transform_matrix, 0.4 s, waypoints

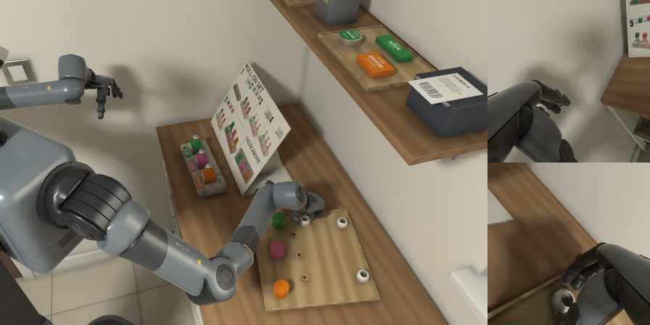R 594 -476 28, 0 1 -100, 90 -44 0, 43, tips 17 17 123, 26 76 125, 6 77 124, -13 40 67. L 544 236 237, 1 0 -100, -97 -26 -1, 96, tips 17 13 122, 29 -106 123, 6 -107 125, -18 -107 121. Camera -224 -674 1059, 64 33 -70, 48 -88 2
right matrix: 0.438 0.899 0.002 0.594 0.899 -0.438 0.006 -0.476 0.006 0.000 -1.000 0.028; gripper: 0.043; thumb: 0.017 0.017 0.123; index: 0.026 0.076 0.125; middle: 0.006 0.077 0.124; ring: -0.013 0.040 0.067
left matrix: 0.260 -0.966 0.005 0.544 -0.966 -0.260 0.002 0.236 -0.001 -0.006 -1.000 0.237; gripper: 0.096; thumb: 0.017 0.013 0.122; index: 0.029 -0.106 0.123; middle: 0.006 -0.107 0.125; ring: -0.018 -0.107 0.121

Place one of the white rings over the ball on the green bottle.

right matrix: 0.433 0.902 0.008 0.593 0.902 -0.433 0.001 -0.475 0.005 0.007 -1.000 0.023; thumb: 0.016 0.018 0.123; index: 0.026 0.075 0.125; middle: 0.006 0.076 0.124
left matrix: 0.260 -0.965 0.005 0.544 -0.966 -0.260 0.002 0.236 -0.001 -0.006 -1.000 0.237
